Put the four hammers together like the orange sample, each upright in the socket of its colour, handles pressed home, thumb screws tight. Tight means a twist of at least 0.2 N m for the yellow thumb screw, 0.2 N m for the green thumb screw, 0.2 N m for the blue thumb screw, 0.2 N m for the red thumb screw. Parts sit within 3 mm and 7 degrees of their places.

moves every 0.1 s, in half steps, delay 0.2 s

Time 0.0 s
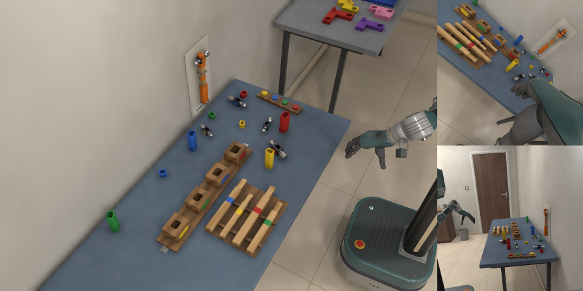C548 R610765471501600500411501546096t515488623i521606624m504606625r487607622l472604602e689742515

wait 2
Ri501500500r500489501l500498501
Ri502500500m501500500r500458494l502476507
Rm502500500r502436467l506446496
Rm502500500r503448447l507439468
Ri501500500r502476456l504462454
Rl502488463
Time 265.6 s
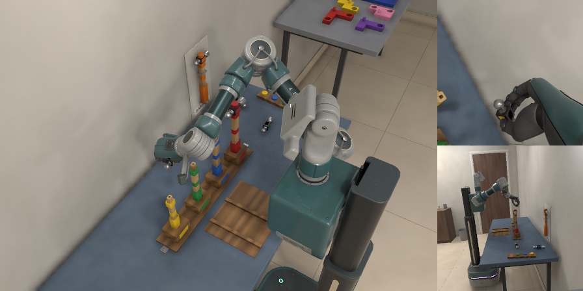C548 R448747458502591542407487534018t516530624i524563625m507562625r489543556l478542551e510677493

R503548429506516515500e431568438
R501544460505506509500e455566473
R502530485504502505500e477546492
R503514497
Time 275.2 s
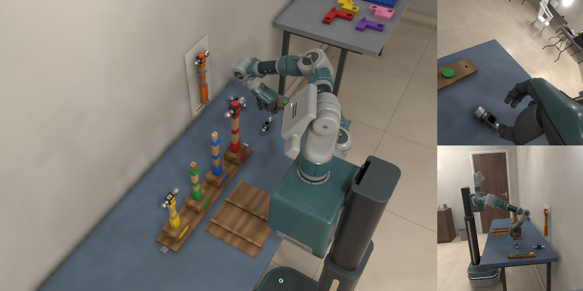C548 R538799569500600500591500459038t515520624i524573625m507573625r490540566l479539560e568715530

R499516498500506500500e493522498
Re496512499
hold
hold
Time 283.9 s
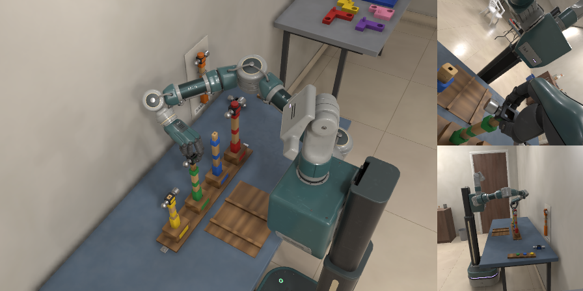C548 R465752470510596473582476448020t516527624i524562625m507562625r490543556l478542551e515700509

R500506500
R501504498
R502502493
R503498489
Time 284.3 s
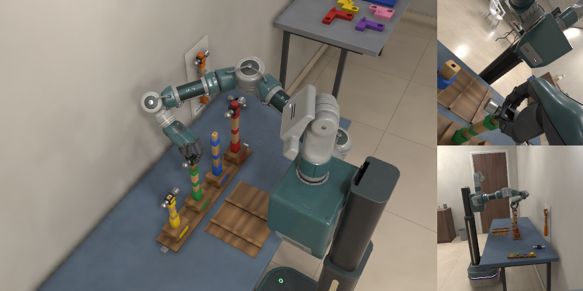C548 R465754470512596473582476449020t516527624i524562625m507562625r490543556l478542551e514701509

R503498489
R501498489505500503500
R502500491512500505500
R504500491517500508500e501476496
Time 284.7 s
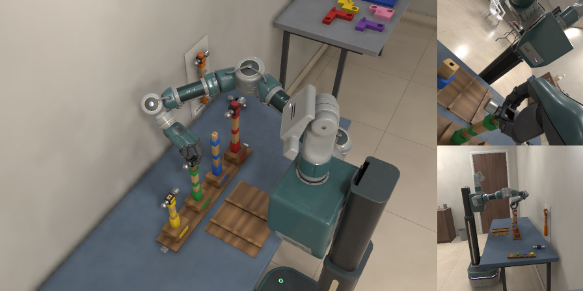C548 R465754469512596474582476449020t516527624i524562625m507562625r490543556l478542551e514701509

R504500491519500507500
R504500491521500507500
R502502493521500507500
R502500493519500507500
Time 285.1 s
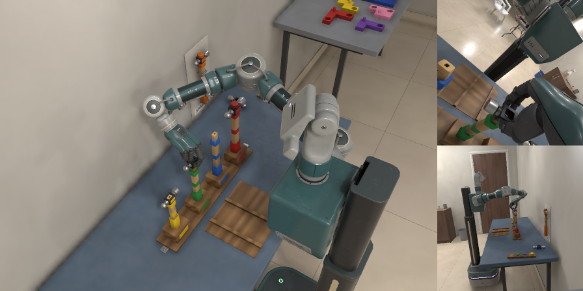C548 R465755468507599485583486447020t516527624i524562625m507562625r490543556l478542551e515696508

R502500493519500507500
R503502495514500506500
R501504498
R500506500
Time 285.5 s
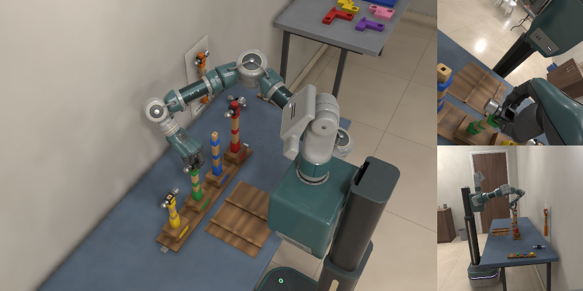C548 R466756468502600499584498446020t516527624i524562625m507562625r490543556l478542551e515692507

R500508500
R501508498
R501508498502500499500
R501508498
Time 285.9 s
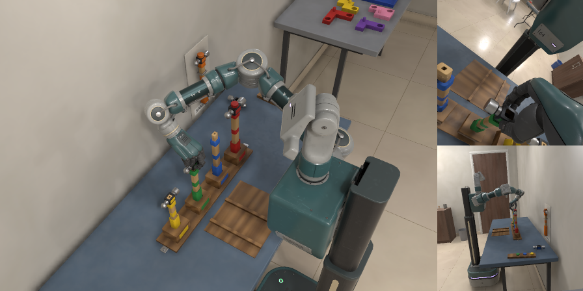C548 R466758468501600500584499446020t516527624i524562625m507562625r490543556l478542551e515693507

R501508496
R501508496
R499506498
R499506498
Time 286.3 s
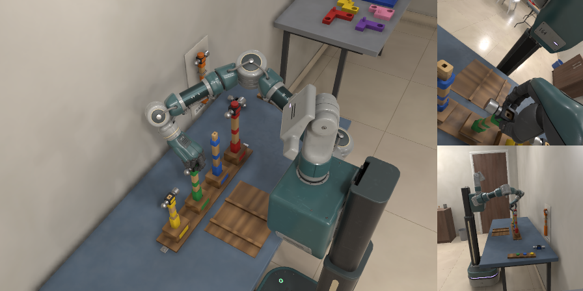C548 R466760468501600501584500446020t516527624i524562625m507562625r490543556l478542551e515694507

R501508498
R501498498
hold
hold
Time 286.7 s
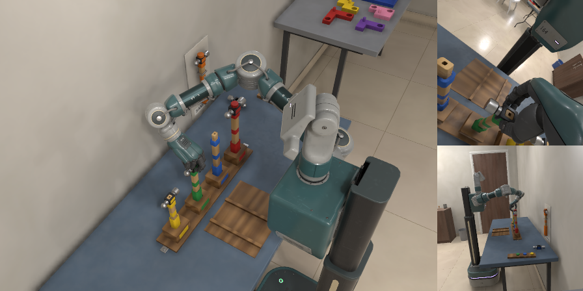C548 R466761468501600501584500446020t516527624i524562625m507562625r490543556l478542551e514694507

hold
Rt501525491m498488494
hold
Rt501524492i498489496
R499500496t501512497i499495498m500494497
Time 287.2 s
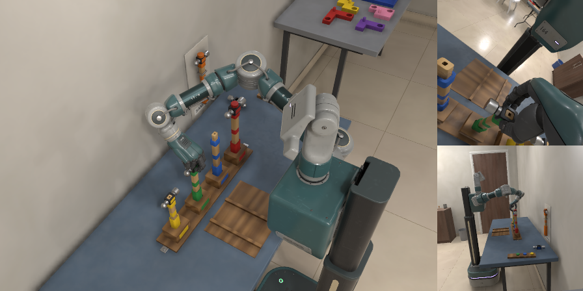C548 R466761468501600501584500446020t515527624i524562625m506562625r490543556l478542551e514694507

Rt501500500i501500500m501500500
Rt501499500i500501500m501501500
Rt500499500i500502500m501502500
R501500498t500499500i500502500m500502500
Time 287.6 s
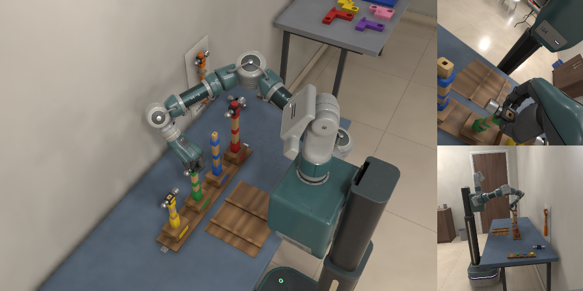C548 R465761468501600501584500446023t516525624i524563625m506563625r490543556l478542551e514694507

Rt500497500i500503500m500503500
Rt500493500i500509500m500509500r500499502l500499501
Rt499495500r500498506l501498505
Rt499498500r500498504l500498504
R501498498r500497504l501498506
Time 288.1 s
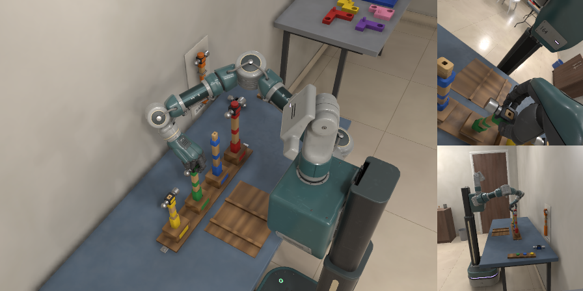C548 R466761468501600501584500446034t516521624i524570626m507569625r490542557l478541551e514694507

R501488498r500499505
R501474498l501500504
R501460510500498500500l500500502
R502452531500494500500m500501500r500500502
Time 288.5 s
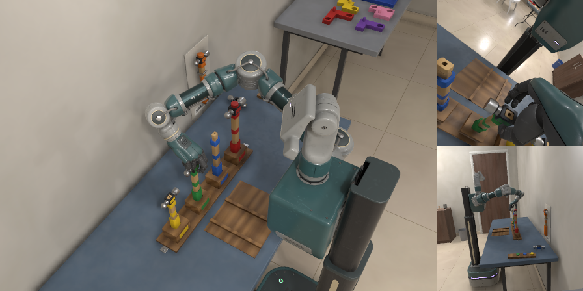C548 R466759468501600501584500446039t515520624i524573625m507573625r490540563l479539558e515693507

R504458559502486499500t500499500i500501500r500500501
R505472586505478496500e509486502
R507488600509472495500e505478495
R508496604511468495500e503470489
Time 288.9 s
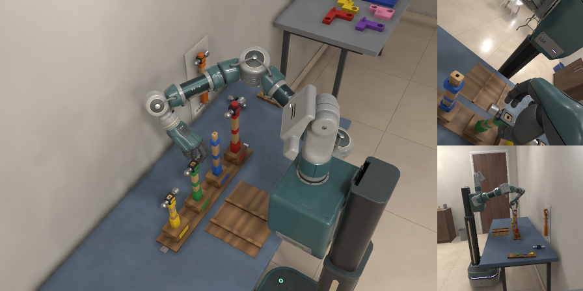C548 R466751477501600502588500452040t515520624i524574626m507574625r490540566l478539559e518690508

R512502603512466497500e504476493
R512506604513464496500
R515512606514464498500
R516516603514462498500
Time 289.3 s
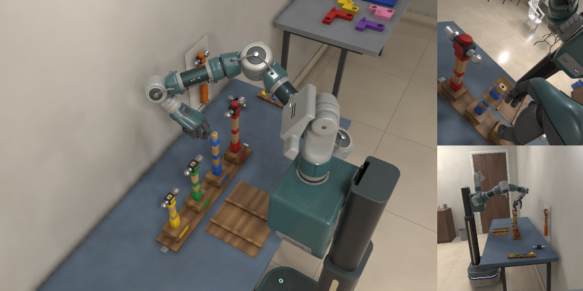C548 R468750500503600508596500473040t515519624i524574626m507574625r490540566l478539559e519686507

R520518602514462498500
R522520602514462498500
R525524599515462500500e533502522
R527528598513460503500e540504526
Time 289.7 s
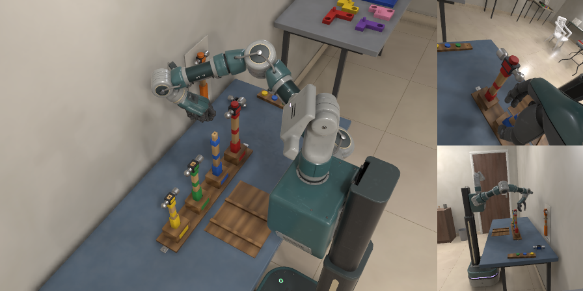C548 R471753523500598517600500499040t515519624i524574626m507574625r490540566l478539559e524687512

R529528598513460503500e548514532
R532530599514462504500e553516533
R535534596514462504500e559518533
R536536594514462504500e564530536
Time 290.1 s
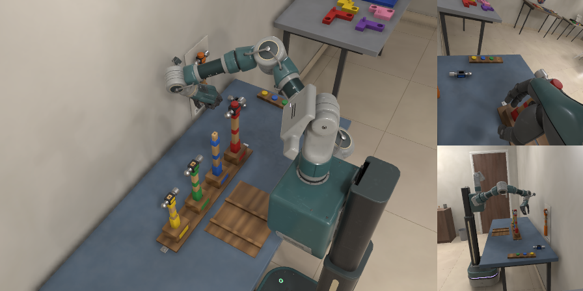C548 R477759544493597525596500527040t515519624i524574626m507574625r490540566l478539559e534689518

R538538591514462504500e575546539
R540540593512464507500e584560539
R544542592510466507500e588566534
R546542589510466507500e584556525
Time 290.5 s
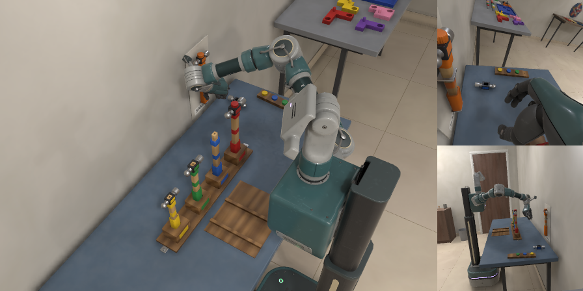C548 R484767565483594530586500552040t515519624i524574626m507574625r490540566l478539559e550697526

R547542587511466509500e581550517
R549544586511468509500e575544510
R552550583509478510500e558544507
R551554579508488508500e536536502
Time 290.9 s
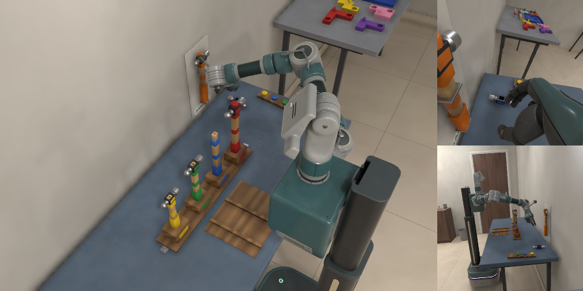C548 R493776584470591530571500571040t515519624i524574626m507574625r490540566l478539559e567707529

R549564572508496508500
R544574562
R536578546504500505500
R523576529
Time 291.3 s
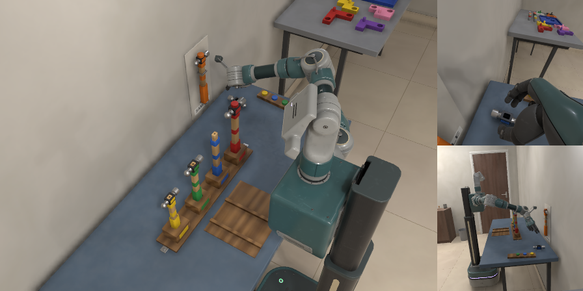C548 R503788601463588532565500576040t515519624i524574626m507574625r490540566l478539559e572714530

R512562513
R505542503
R501522498
hold
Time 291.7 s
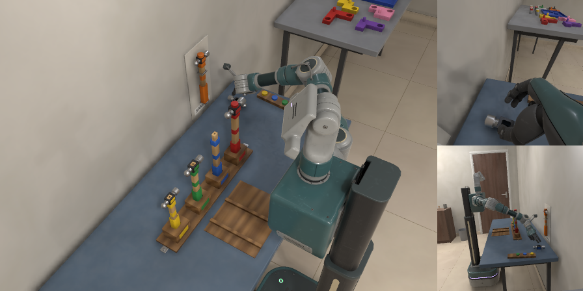C548 R508803607462587532565500576040t515519624i524574626m507574625r490540566l478539559e568721530

hold
R501498496
hold
R501502496
R499516496
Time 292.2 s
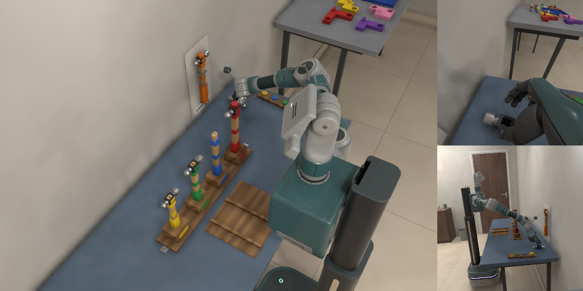C548 R508805607462587533565500576040t515519624i524574626m507574625r490540566l478539559e568721530

R498530494
R498542494
R498544494t500503500i500497500m500498500
R499534496t500505500i499497500
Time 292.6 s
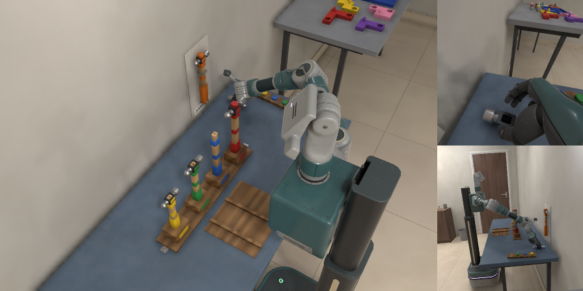C548 R508811607462587532565500576040t515519624i524574626m507574625r490540566l478539559e565724530

R499520496t501513498i499494499m499495499r500501498l501500498
R501508496t500503500i500498500m500499500r500501500l501500500
Rt500497500i500501500r500500501
R501498498
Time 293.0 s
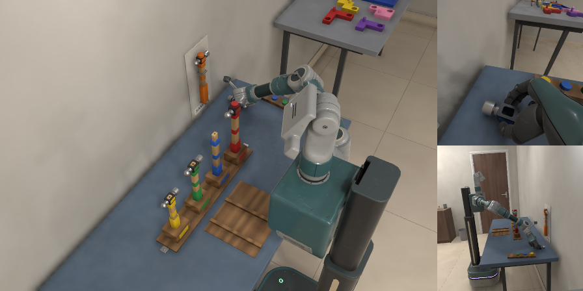C548 R507817606462587533565500576029t515527624i524570625m506571625r490541565l479539558e563727529

Rt500501500i500497500m500498500l500500501
Ri500495500m500496500
hold
Rt500504500i500499500m500496500
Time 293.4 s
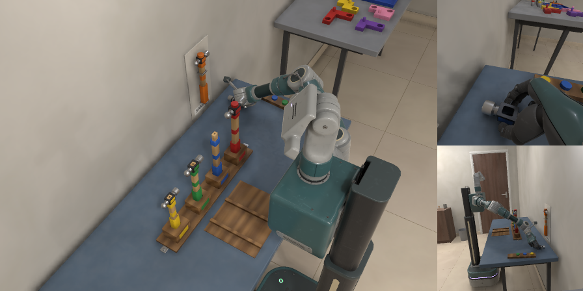C548 R507817606462587533565500576028t515525624i524568626m507569625r490540566l479539560e563727529

Ri500501500m500496501
Rt500499500i500499500m500501500
Rt500508498i499494499m499496499r500500498l500500499
Rt501518494i499489497m499492496r500500497l500500497
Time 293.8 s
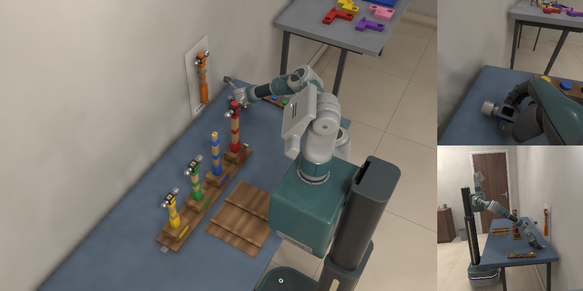C548 R507817606462587533565500576027t515526624i524568626m507568625r490540566l479539560e563727529

Rt502525492i499487496m499488495l501500497
Rr500500497
Rm500489496r500500497l501501497
Ri498488496
